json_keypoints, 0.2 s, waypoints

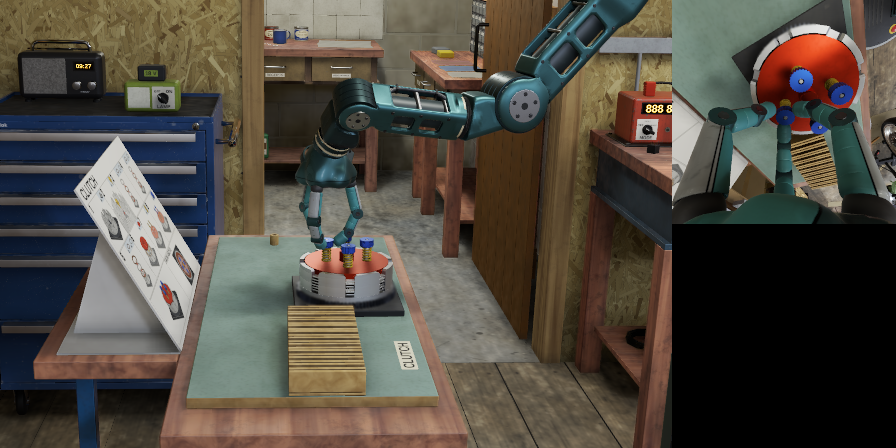R 594 80 123, 0 1 -100, -63 77 1, 23, tips 0 -20 151, 18 10 152, -16 9 152. Base. Camera 555 1656 597, 1 -96 -27, -100 -2 2
{"arm": {"points": [594.3, 78.9, 243.3, 607.3, 63.1, 123.2, 580.2, 96.3, 123.5], "thumb": [0.0, -20.0, 151.0], "index": [17.8, 10.3, 151.7], "middle": [-16.2, 9.3, 151.7]}, "base": [0.0, 0.0, 0.000]}

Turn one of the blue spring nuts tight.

{"arm": {"points": [594.1, 79.3, 243.0, 612.6, 69.0, 122.9, 574.8, 90.9, 123.1], "thumb": [0.0, -18.0, 152.6], "index": [18.9, 10.4, 152.0], "middle": [-16.9, 10.2, 152.2]}, "base": [-0.1, 0.0, 0.000]}
